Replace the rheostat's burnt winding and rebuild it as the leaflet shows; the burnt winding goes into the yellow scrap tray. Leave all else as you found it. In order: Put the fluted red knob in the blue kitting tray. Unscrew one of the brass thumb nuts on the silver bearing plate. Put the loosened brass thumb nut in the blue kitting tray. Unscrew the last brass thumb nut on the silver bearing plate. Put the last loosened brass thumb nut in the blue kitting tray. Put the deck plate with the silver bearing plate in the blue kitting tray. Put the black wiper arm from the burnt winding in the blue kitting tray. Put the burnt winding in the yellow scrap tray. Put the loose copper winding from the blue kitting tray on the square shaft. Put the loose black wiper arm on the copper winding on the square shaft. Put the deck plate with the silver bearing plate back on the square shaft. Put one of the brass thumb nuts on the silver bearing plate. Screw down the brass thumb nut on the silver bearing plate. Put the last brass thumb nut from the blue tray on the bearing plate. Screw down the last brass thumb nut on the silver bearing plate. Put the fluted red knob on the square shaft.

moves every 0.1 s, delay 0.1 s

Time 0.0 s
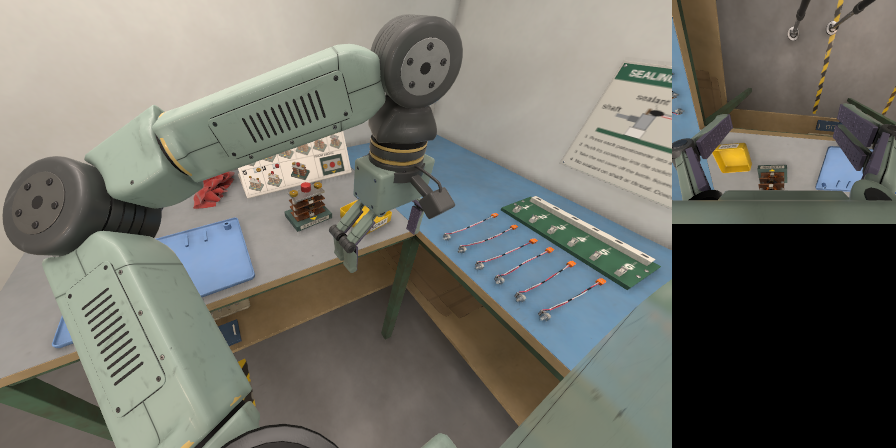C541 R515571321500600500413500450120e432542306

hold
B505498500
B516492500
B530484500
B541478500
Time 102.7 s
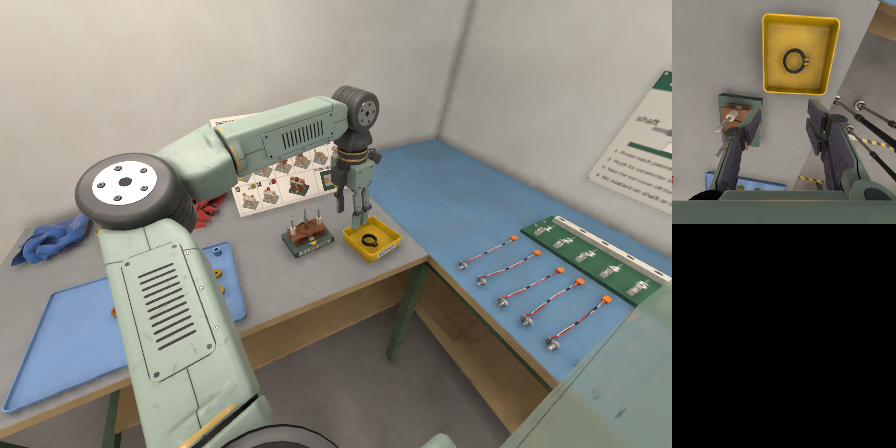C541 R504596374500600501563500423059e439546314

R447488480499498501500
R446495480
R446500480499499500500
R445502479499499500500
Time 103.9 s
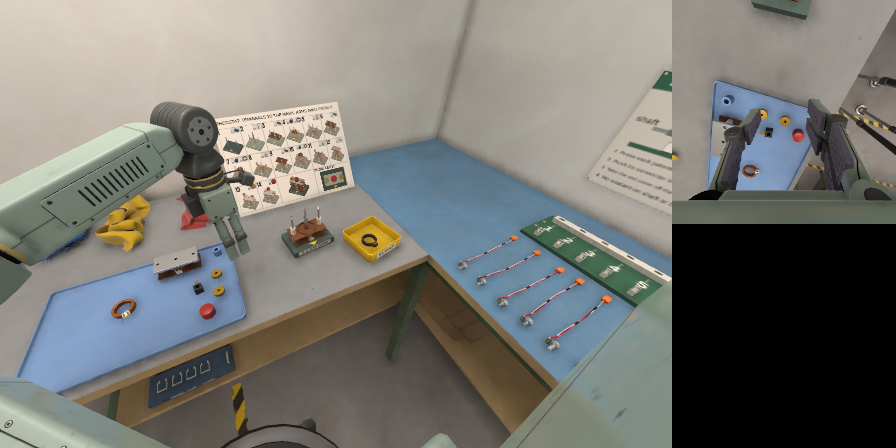C541 R438598350501600501568500426059e404552269

R446512480
R448510480
R447511480500499501500
R447511480500498500500
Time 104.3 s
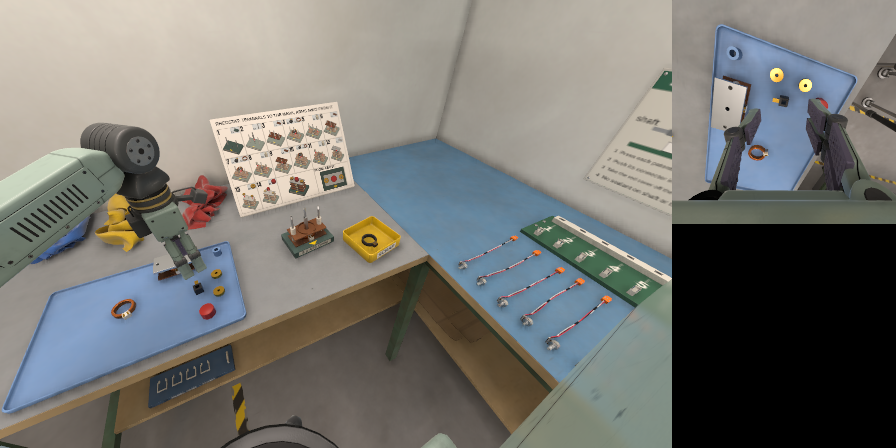C541 R415602341500600500569500427059e400557255

R447512480
R448511480
R449511480500499501500
R452512481500498501500
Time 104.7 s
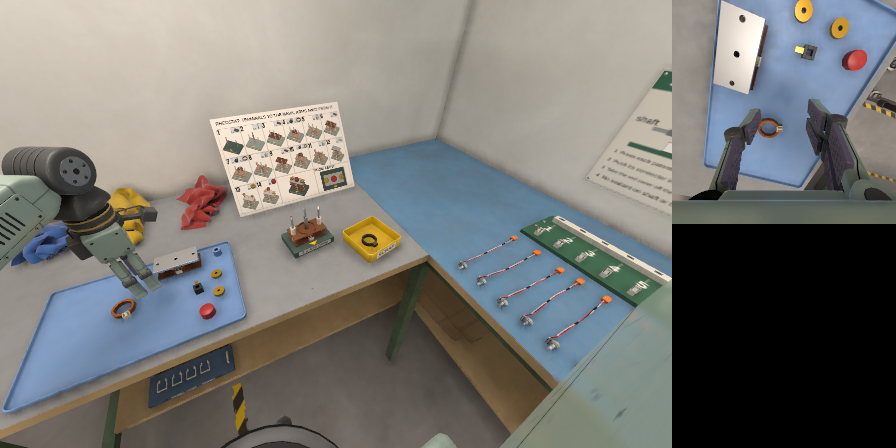C541 R393607334501600500570500429059e399561246

R465518486
R477523492
R489522497
R497518499
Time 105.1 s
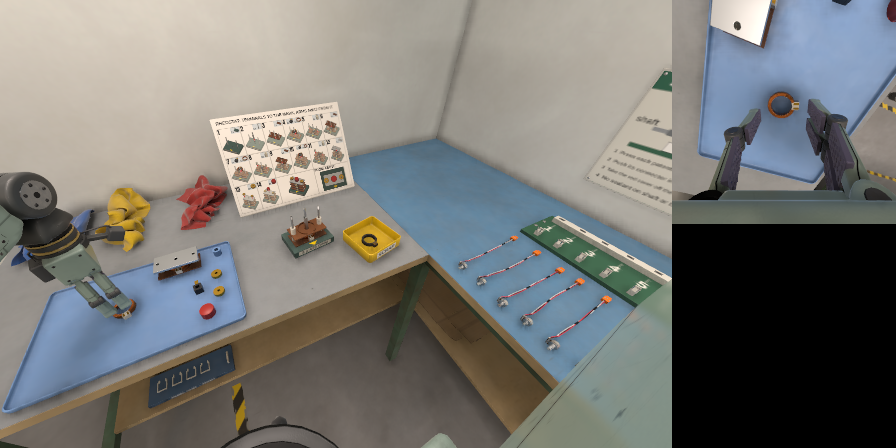C541 R380615329501600500571500430059e398565241

R501510500
R501504500
hold
hold
R501505501500499500500
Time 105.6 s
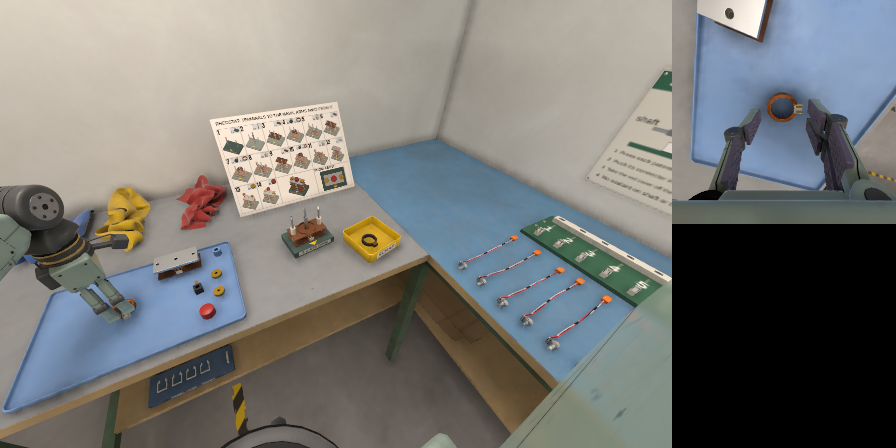C541 R380619328500600500571500430059e398568240

R502510501
R502512501
R501509500e499508500
R500505500
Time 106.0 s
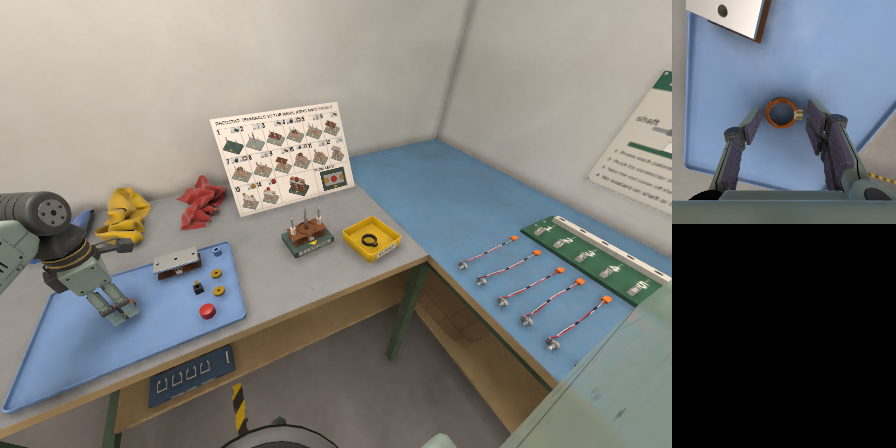C541 R380622329500600500572500430059e397569240

R500502500
hold
R500500500500500500460
R500500500500500500460
R500500500500500500460
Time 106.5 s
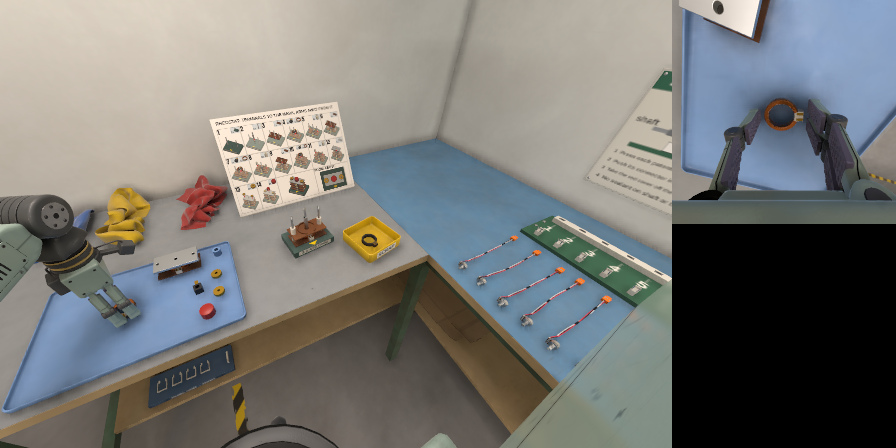C541 R380623329500600500572500430059e397571240

R500500500500500500460
R500500500500500500490
R500500500500500500490
R500500500500500500490
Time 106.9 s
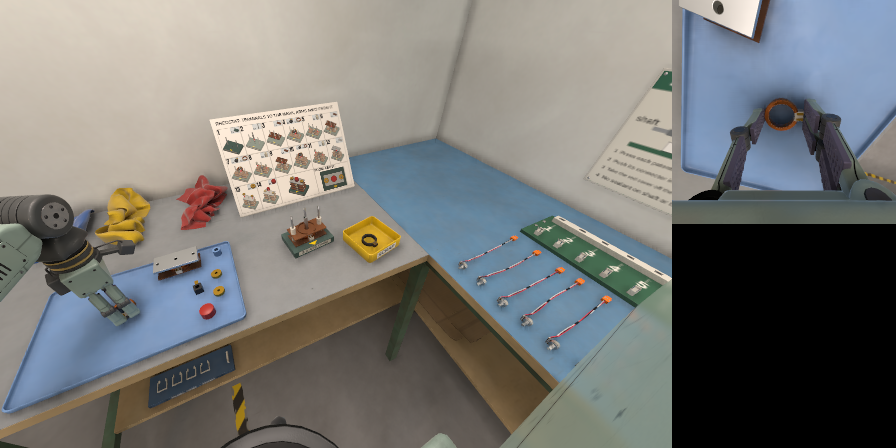C541 R380623329500600500572500430049e397571240

hold
hold
hold
R500493500
R501485500
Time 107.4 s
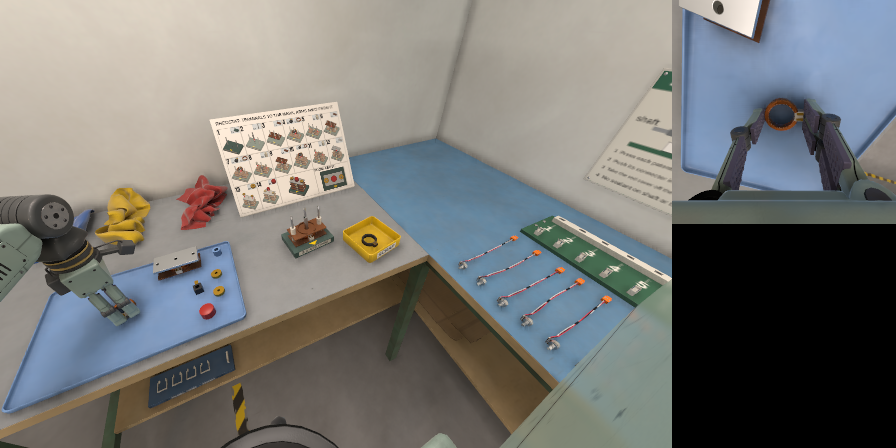C541 R380623329500600500572500430049e397571240

R504475502
R510471506
R523474514500501500500
R536481521500503500500
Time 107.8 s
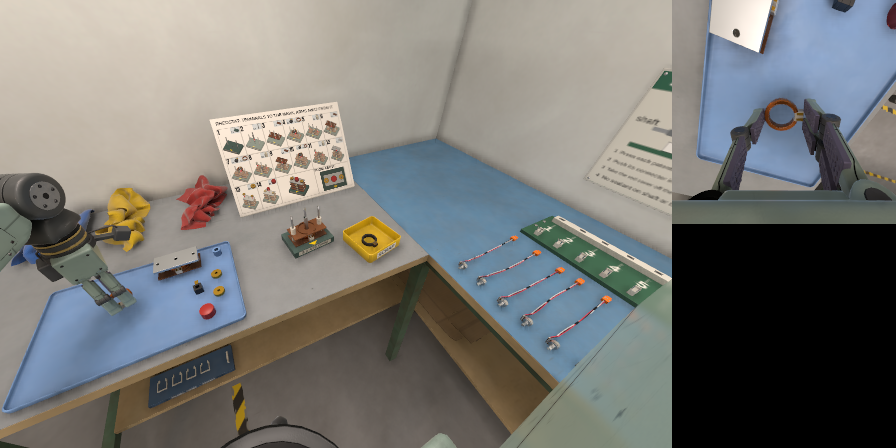C541 R385612331500600500572500430049e398565243

R545485526499504500500
R547486527499504500500
R548486527500504500500
R549486528501503499500
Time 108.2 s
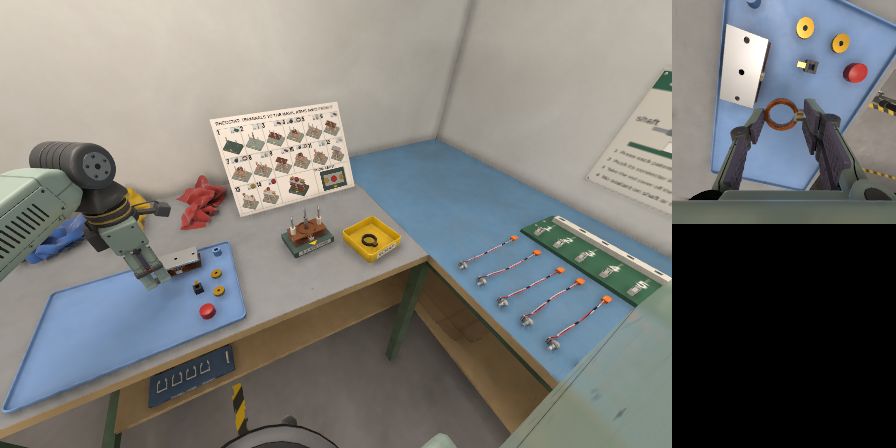C541 R402606341499600499568500427049e399561250

R549485528500503499500
R548485528500504500500
R548486527500504500500
R548486527501504499500
